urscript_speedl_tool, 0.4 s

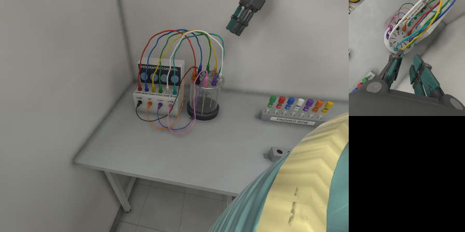R 259 197 800, -41 91 -3, -22 -7 97, 26. Base. Camera 602, -1 66 75, 100 1 0

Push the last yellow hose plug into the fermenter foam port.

speedl(in_tool([0.115, -0.049, -0.065, -0.36, 0.06, 0.60]), a=5)
rq_move(195)
set_base([0.000, 0.000, 0.000])
